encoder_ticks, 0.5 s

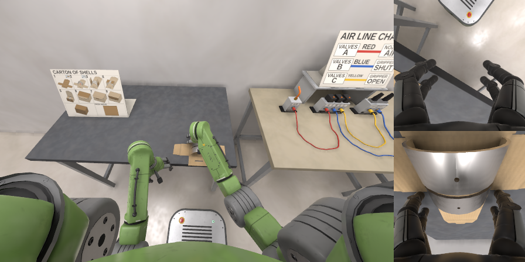R joints -30 -15 59 63 135 105 85, 530 1 20, 40 0 -92, 0 100 0, 126, tips 19 -74 146, 18 74 147, -18 74 146, -18 -74 147. L joints 3 -49 57 108 58 -144 0, 326 203 25, 8 -2 -100, -57 82 -6, 89, tips 18 53 147, 18 -52 146, -18 -53 147, -18 53 147. Torso joints 713. Base. Head 2 54. Camera 104 3 700, 59 2 -81, 4 -100 0
1712,1877,2725,2768,3589,3248,3011,126,19,-74,146,18,74,147,-18,74,146,-18,-74,147,2077,1495,2692,3272,2711,412,2046,89,18,53,147,18,-52,146,-18,-53,147,-18,53,147,713,0,0,2048,2072,2663

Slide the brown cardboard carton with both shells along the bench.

1649,1728,2766,2883,3553,3282,3052,126,19,-73,147,18,72,148,-18,73,146,-18,-73,147,2077,1501,2681,3273,2703,421,2039,89,18,53,147,18,-53,146,-18,-53,146,-18,53,147,716,0,0,2048,2072,2663
